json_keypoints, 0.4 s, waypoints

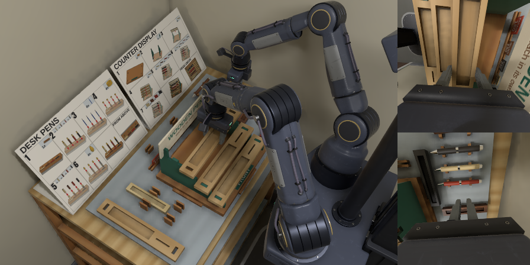R 521 -299 925, 0 0 -100, 1 -100 0, 13. L 456 -9 981, 1 0 -100, 100 -1 1, 53. Base. Camera 67 712 2058, 32 -52 -79, -84 -54 1
{"right": {"points": [521.0, -299.3, 1044.9, 520.8, -282.5, 924.9, 521.1, -315.6, 924.8]}, "left": {"points": [455.3, -8.7, 1101.3, 492.9, -9.3, 981.5, 419.5, -8.9, 981.0]}, "base": [0.0, 0.0, 0.000]}

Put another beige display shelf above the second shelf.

{"right": {"points": [521.1, -299.4, 1044.8, 520.9, -282.5, 924.9, 521.3, -315.7, 924.8]}, "left": {"points": [455.8, -9.8, 1080.1, 487.8, -9.4, 960.1, 424.3, -9.0, 960.0]}}
